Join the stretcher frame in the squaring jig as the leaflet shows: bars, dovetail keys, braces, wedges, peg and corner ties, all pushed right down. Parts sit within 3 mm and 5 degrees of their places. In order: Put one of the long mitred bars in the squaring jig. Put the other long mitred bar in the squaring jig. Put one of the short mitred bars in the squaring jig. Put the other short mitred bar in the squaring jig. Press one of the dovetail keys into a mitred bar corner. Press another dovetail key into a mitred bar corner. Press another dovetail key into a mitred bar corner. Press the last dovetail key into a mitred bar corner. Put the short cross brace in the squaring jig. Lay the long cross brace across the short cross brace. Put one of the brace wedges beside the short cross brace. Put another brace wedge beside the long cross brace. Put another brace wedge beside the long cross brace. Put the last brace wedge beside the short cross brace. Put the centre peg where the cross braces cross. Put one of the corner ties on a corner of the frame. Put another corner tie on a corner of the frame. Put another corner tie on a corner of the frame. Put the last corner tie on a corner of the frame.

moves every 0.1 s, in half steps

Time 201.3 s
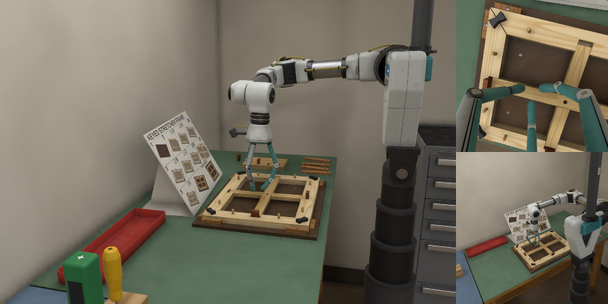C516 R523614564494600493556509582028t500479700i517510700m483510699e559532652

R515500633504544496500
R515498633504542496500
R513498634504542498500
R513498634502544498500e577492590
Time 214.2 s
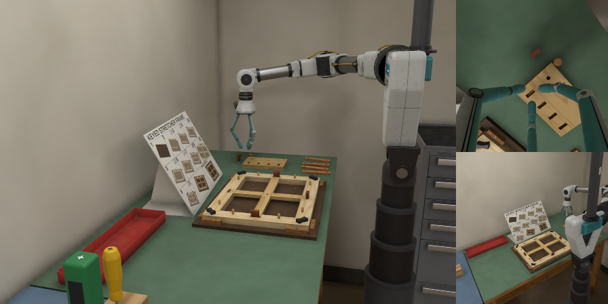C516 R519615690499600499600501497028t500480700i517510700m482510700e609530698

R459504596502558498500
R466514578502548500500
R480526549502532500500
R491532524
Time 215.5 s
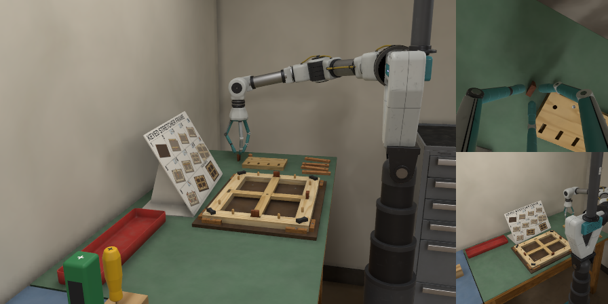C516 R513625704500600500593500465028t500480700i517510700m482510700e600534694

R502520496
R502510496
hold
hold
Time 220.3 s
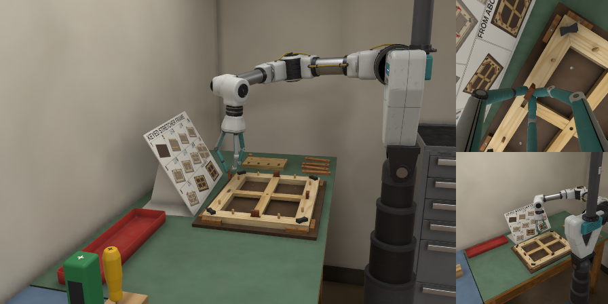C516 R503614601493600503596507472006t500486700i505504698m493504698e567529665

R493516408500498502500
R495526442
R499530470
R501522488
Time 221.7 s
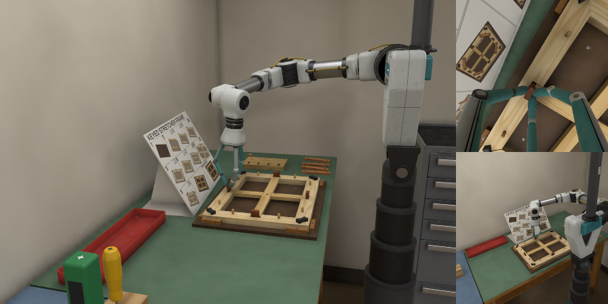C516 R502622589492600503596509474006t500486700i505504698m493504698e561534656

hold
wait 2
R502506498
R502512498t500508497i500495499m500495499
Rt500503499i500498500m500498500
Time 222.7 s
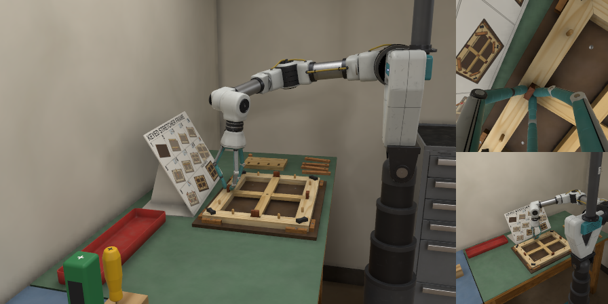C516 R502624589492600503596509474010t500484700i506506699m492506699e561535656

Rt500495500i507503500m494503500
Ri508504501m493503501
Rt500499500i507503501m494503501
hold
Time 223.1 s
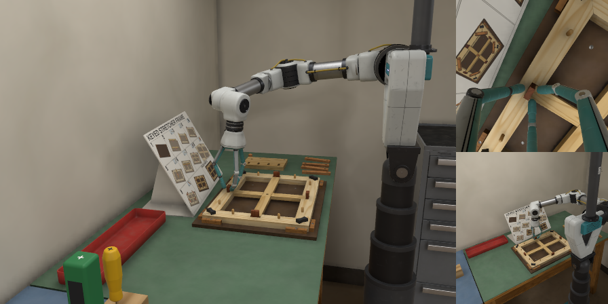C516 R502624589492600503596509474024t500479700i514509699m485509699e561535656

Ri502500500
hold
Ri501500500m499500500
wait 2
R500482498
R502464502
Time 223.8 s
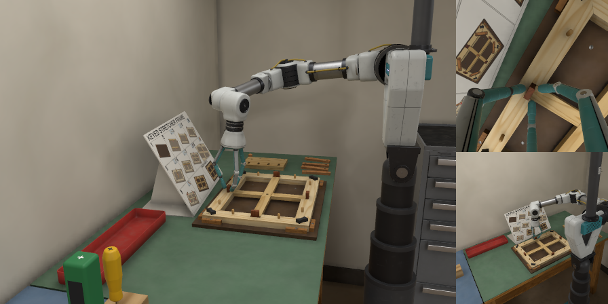C516 R502624589492600503596509474026t500481700i516509699m483509699e561535656

R505446522500496500500
R512442549500492498500
R518456587500486498500e543474570
R524476615500480496500e560480587
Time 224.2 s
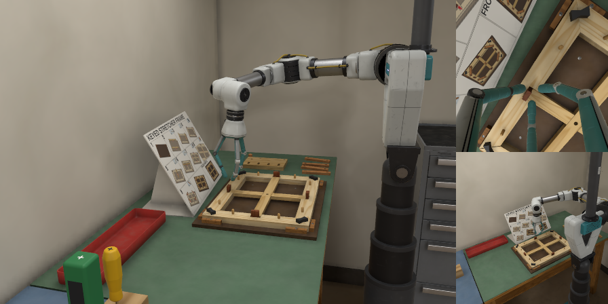C516 R503616593492600503597509477026t500481700i516509699m483509699e565530662

R526492631500476496500
R527496635500476496500
R529496633500476496500
R529496633500476498500
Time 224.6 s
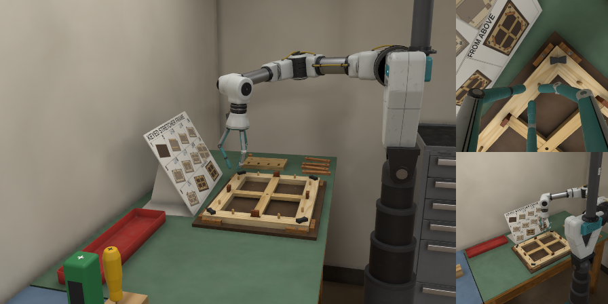C516 R508614618493600501599507491026t500481700i516509699m483509699e577529677

R529498633500476498500
R527498633500476496500
R527498635500476496500
R527498635502476496500
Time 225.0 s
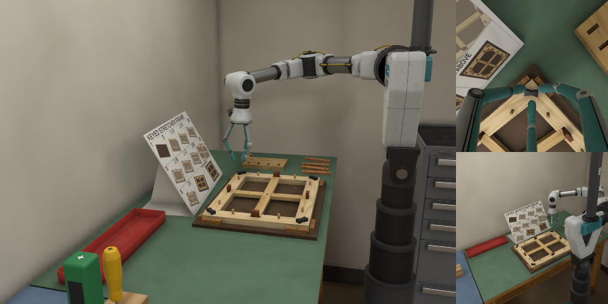C516 R512614638495600500600505504026t500481700i516509699m483509699e591529688

R529498635502476498500e574496544
R529498633502478498500e566492537
R529498633502478498500
R527498633500476496500
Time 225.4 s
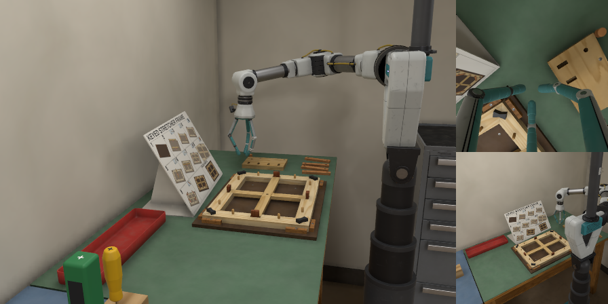C516 R517614664497600500598503519026t500481700i516509699m483509699e603528695

R527496635502476496500
R527496635502476496500
R529496633502476498500
R528498629502476498500
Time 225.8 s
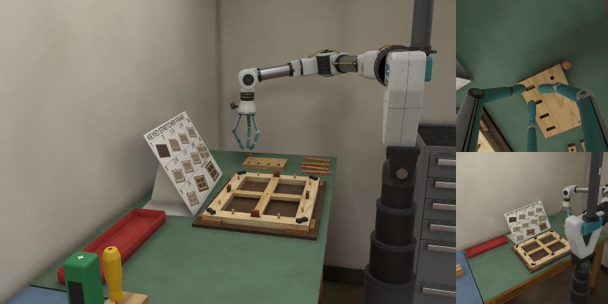C516 R522614688499600499595501533026t500481700i516509699m483509699e611528699

R526508613502480498500
R521520593502484498500
R513530557
R505534528502494500500
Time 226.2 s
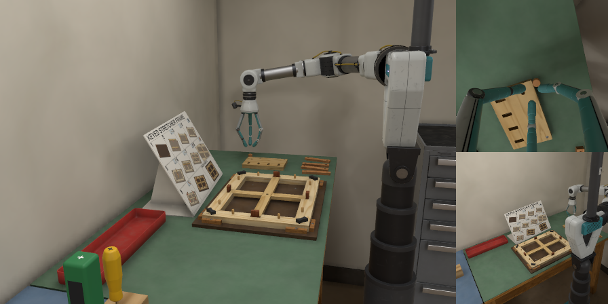C516 R525617705500600499591500542026t500481700i516509699m483509699e614530700

R502524506
hold
R502500498
hold
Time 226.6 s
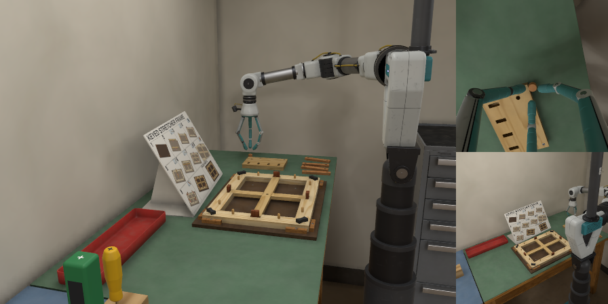C516 R526621706500600500590500543026t500481700i516509699m483509699e614531700

hold
hold
R502512496
R502526498
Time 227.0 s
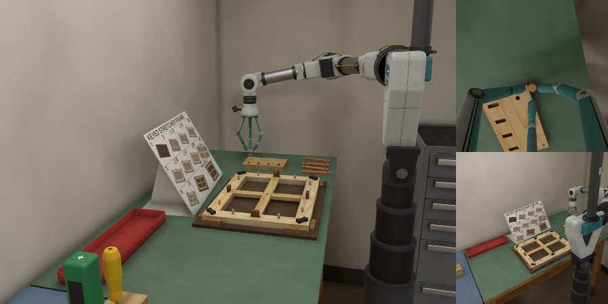C516 R526622706500600500590500543026t500481700i516509699m483509699e614531700

R502538498
R502538498
R502528498
R502518498
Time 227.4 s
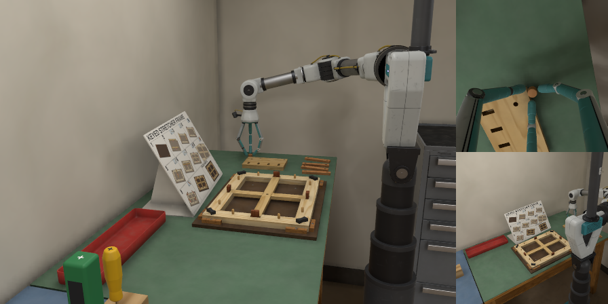C516 R526628706500600500590500543026t500481700i516509699m483509699e613534699

R502508498
hold
hold
Rt500504500i498499500m502499500
Rt500506500i496498500m504498500
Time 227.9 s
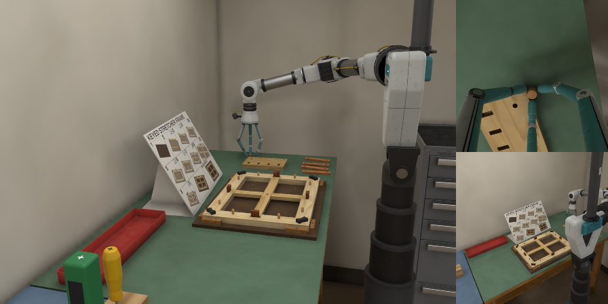C516 R526629706500600500590500543023t500483700i516509699m484509699e613534699

Rt500506499m504497500
Rt500506500i496497500m504497500
Rt500506500i496497500m504497500
Rt500501500i499499500m501499500
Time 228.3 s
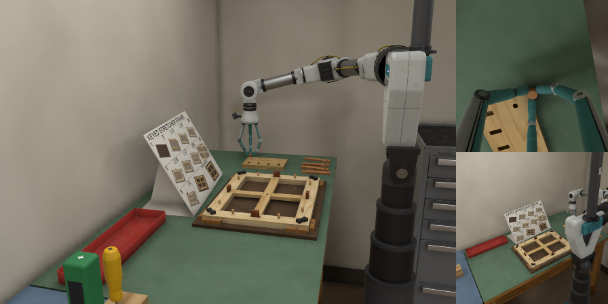C516 R526629706500600500590500543015t500488701i513507700m487507700e613534699

Rt500505497i494496497m506496497
Rt500509496i488493495m512493495
Rt500510496i487493495m512493495
Ri488494496
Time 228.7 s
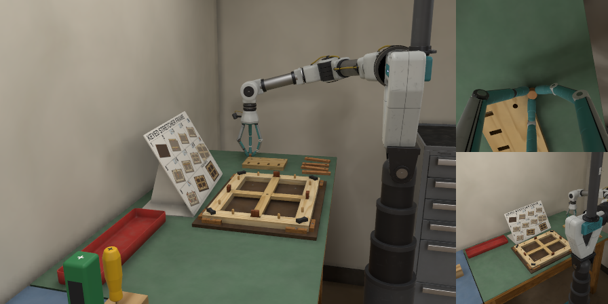C516 R526629706500600500590500543013t500488699i512506699m488506699e613534699

R504492496
R504486496
R504480498
R502472498e498486500
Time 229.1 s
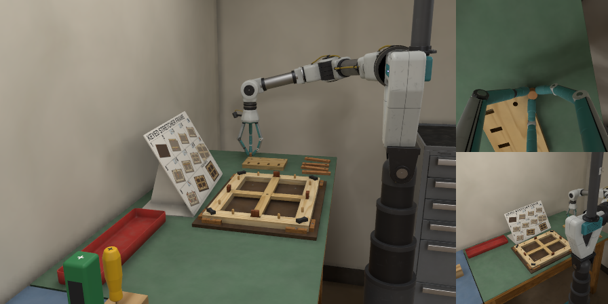C516 R526627706500600500590500543013t500489699i512507699m488506699e613534699

R500462498
R500446496t500505498i492496497m508496497
R502434496
R502436496
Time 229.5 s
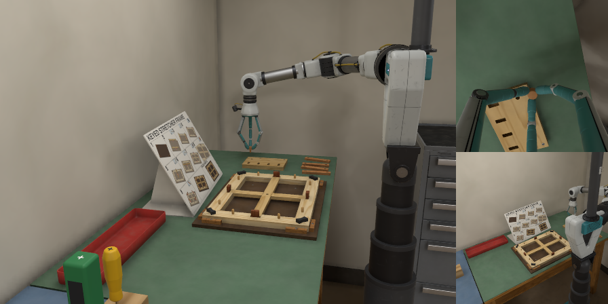C516 R526619706500600500590500543013t500488699i512507699m488506699e614530700

R502448496
R502468498
R502484498
hold
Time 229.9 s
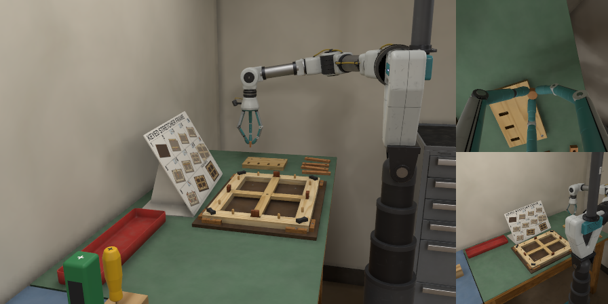C516 R526614706500600500590500543013t500488699i512507699m488506699e614528700

hold
hold
R503496480
R504496458
R506496426
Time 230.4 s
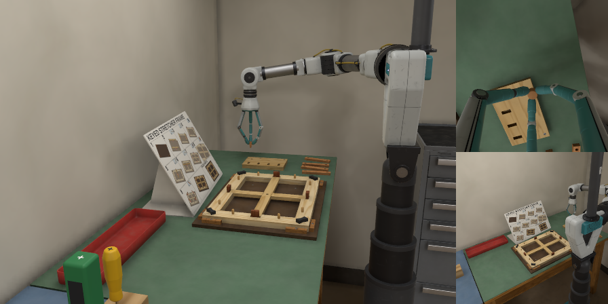C516 R526614703500600500590500543013t500488699i512507699m488506699e615528700

R507498398
R508498375
R509498363
R509496359
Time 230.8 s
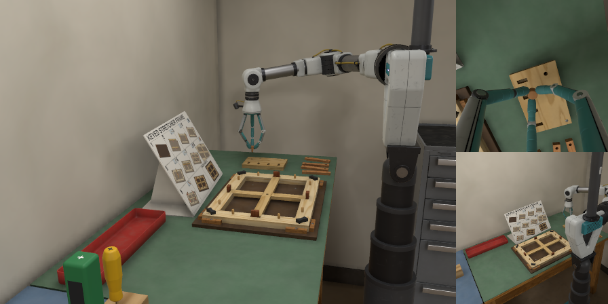C516 R527614686500600501590500543013t500488699i512507699m488506699e614528700

R511496359e474496491
R511496357498500498500
R511498357
R509498357
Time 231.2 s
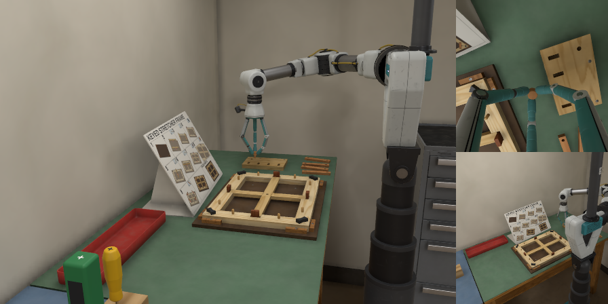C516 R529614659500600500590500543013t500488699i512507699m488506699e608527698

R509498357
R511498357
R511498357
R511498359e434504461
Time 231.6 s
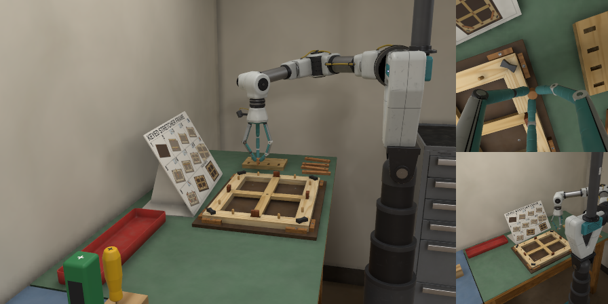C516 R530614635500600500590500543013t500488699i512507699m488506699e598529693

R511498359e430502455
R511498359498500500500e425500448
R511498357t500505499m509497497
R509496359
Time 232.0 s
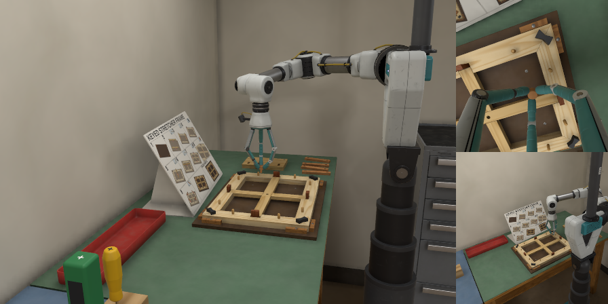C516 R531614612500600500590500543014t500488699i512507699m488507699e585529684

R511496359
R511498361
R509500365
R508508383
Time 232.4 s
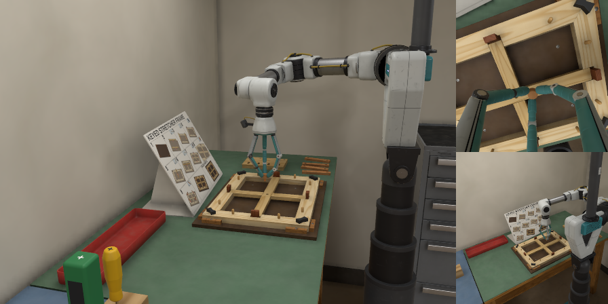C516 R532614592501600500590500543014t500488699i512507699m488507699e571530670

R506516410
R505526444
R503530472
R503524488
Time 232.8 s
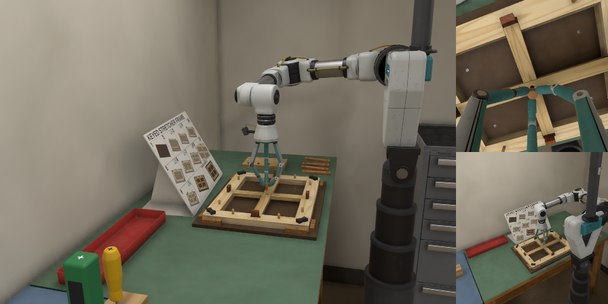C516 R533619579501600499590500543014t500488699i512507699m488507699e565533662

hold
hold
hold
R502504498
R502508498500500498500i491496496m508495497
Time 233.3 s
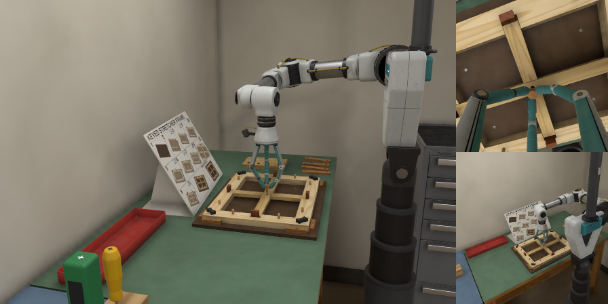C516 R533620579500600499590500543014t500488699i512507699m488507699e565534662

R502512498
R502512498
R502512498
R502512498
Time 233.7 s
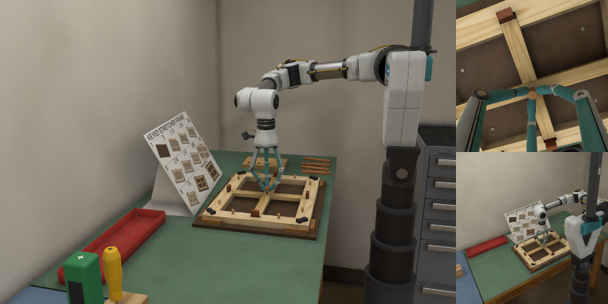C516 R533622579502600499590499543013t500488699i511507699m488506699e565536661

hold
hold
hold
hold
R502502496
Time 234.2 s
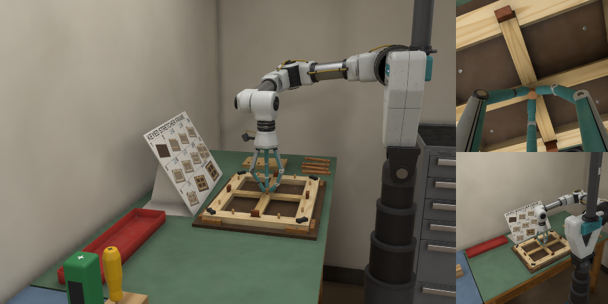C516 R533623579501600499590499543013t500488699i511507699m488506699e565536661

R500506496
R500510498
R500510498t500504499i494497498m507497498
R502508498t500501499i498499499m502499499
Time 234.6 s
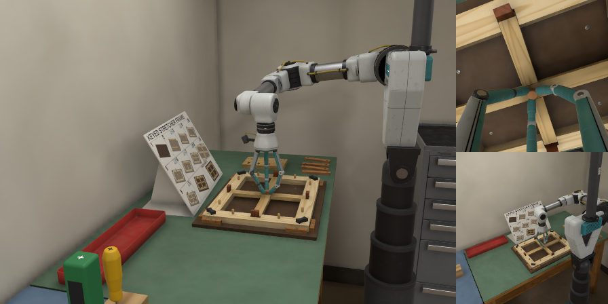C516 R533625579502600499590499543014t500488699i512507699m488507699e565537661

Rt500499500i501500500m499500500
Rt500499500i501501500m499501500
Rt500498500i501501500m498501500
Rt500497500i502501500m498501500
Rt500493500i504502500m496502500
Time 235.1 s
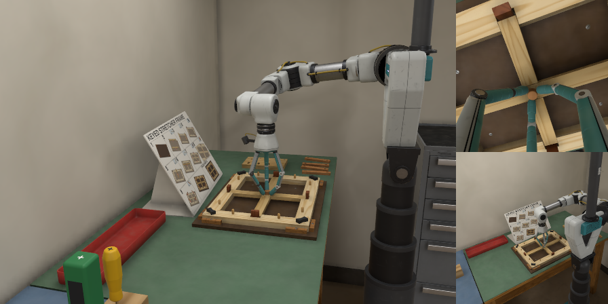C516 R533626579501600499590499543019t500485699i514508699m486508699e565537661

Ri505503500m497502500
hold
Rm499501500
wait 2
Ri500500501
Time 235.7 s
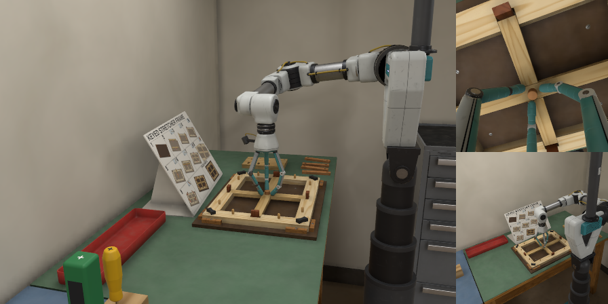C516 R533626579501600499590499543029t500480699i518511699m482510699e565537661

hold
hold
R502500498i501500500
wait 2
R502482498e500484504
R504462502500498500500t500496500i505503501m497502500
R513440515500496500500t500492500i507504500m493504500
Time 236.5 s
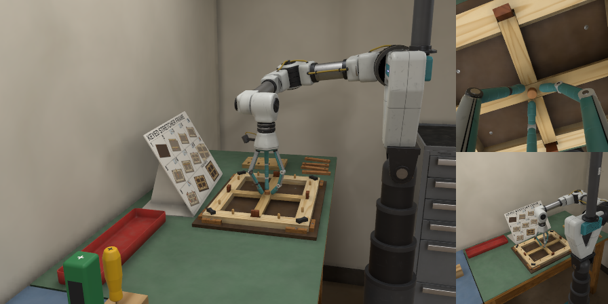C516 R533625579501600499590499543029t500480699i519511699m482510699e565535661

R528434537500492500500i505503500
R547450568500486500500
R565472595500480500500
R576490610502476500500
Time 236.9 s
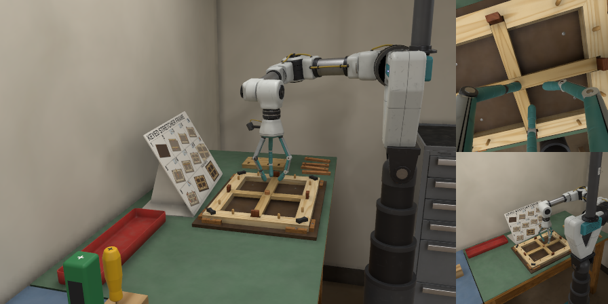C516 R540615589501600499587500550044t500472699i525514699m476514699e572530671

R580496616502476500500
R582498616502476500500
R582498614502476500500e629488596
R580498614502474500500e634486584
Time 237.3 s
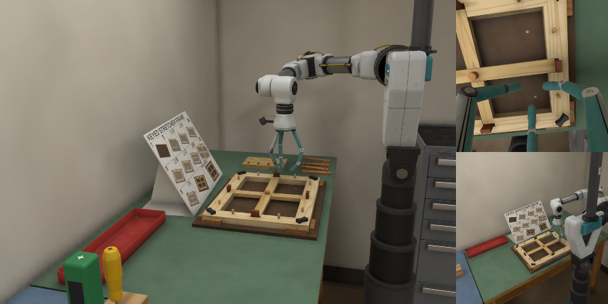C516 R553615609500600499579500561044t500472699i525514699m475514699e591529689

R580498614502474498500
R580498614500476498500
R580498614500476498500
R580498614500476500500
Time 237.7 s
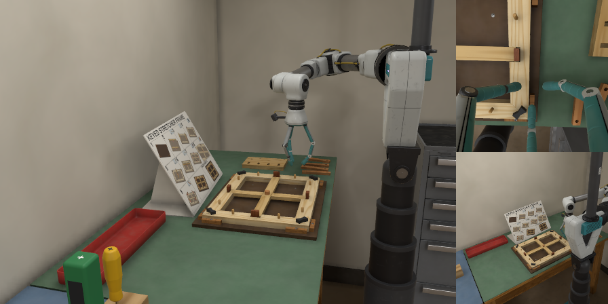C516 R566615629501600499569500572044t500472699i525514699m475514699e617527701

R580498614502476500500
R580498614502476500500
R580498614502476500500
R578498612502476500500
